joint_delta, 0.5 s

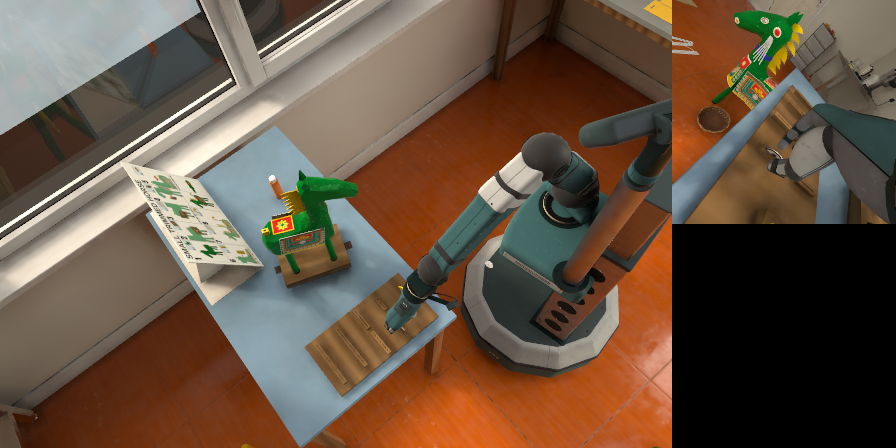R joints -74 25 110 7 -7, 207 546 755, 8 -2 -100, 18 98 0, 10, tips 15 29 125, 15 64 125, 6 44 74. Torso joints 417. Base. Camera -79 828 2108, 41 -26 -88, -73 -67 -14

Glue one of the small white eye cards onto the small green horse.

R500500500500500490t501511500i501490500m500500500 B500500500
